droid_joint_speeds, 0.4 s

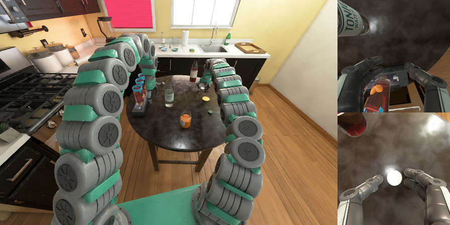R joints 40 21 -14 6 9 21 96, 863 -510 23, 41 -15 -90, -35 -94 0, 43, tips 0 -31 145, 12 29 147, -12 29 147. L joints -35 13 8 12 -12 31 -3, 639 -33 133, 0 0 -100, -89 45 0, 43, tips 0 31 146, 12 -29 147, -12 -29 147. Camera 30 -16 590, 70 -14 -70, -20 -98 0

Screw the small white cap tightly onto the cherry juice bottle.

[0.00, 0.00, 0.00, 0.00, -0.01, 0.00, 0.00, 0.66, 0.000, 0.000, 0.000, 0.000, 0.000, 0.000, 0.000, 0.000, 0.000, 0.00, 0.00, 0.00, 0.00, 0.00, 0.00, 0.00, 0.66, 0.000, 0.000, 0.000, 0.000, 0.000, 0.000, 0.000, 0.000, 0.000]
